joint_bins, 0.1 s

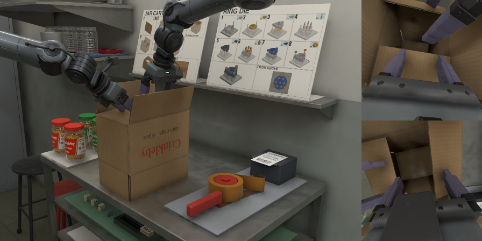R joints 71 25 -88 77 -60 -14 81, 577 -72 291, 20 26 -95, 81 -59 1, 94. L joints 49 34 -89 102 -9 -40 -109, 506 -6 271, 59 -46 -66, -62 -79 0, 70. Torso joints 728. Base. Camera -528 -327 525, 95 15 -26, 15 -99 1

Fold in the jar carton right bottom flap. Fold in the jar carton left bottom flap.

129 120 126 116 120 133 128 255 128 128 128 128 128 128 128 190 128 128 128 128
